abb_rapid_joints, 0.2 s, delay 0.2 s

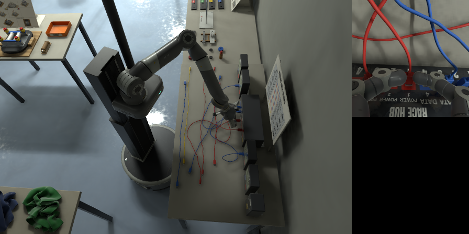R joints -69 77 -51 107 -45 -48 21, 607 271 54, 39 19 -90, -40 92 2, 9, tips 0 -18 158, 30 126 156, 0 14 160, -30 126 156. Torso joints 912. Base. Camera 731 -588 1507, -30 42 -86, 89 45 -8
MoveAbsJ [-69.1,77.4,-51.0,107.2,-44.6,-47.7,21.1], vmax, fine, tool0;
g_MoveTo 9.0;
Set_thumb [0.0,-18.4,158.5];
Set_index [30.3,125.6,155.9];
Set_middle [0.0,13.9,160.2];
Set_ring [-30.3,126.0,155.6];
Set_torso [911.7];
Set_base [0.0,0.0,0.0];

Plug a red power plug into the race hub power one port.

MoveAbsJ [-68.1,77.7,-50.9,105.0,-46.3,-46.9,22.4], vmax, fine, tool0;
g_MoveTo 0.0;
Set_thumb [0.0,-0.2,146.7];
Set_index [30.3,125.1,156.1];
Set_middle [0.0,-13.0,140.8];
Set_ring [-30.3,125.3,155.9];
Set_base [0.1,0.0,0.0];
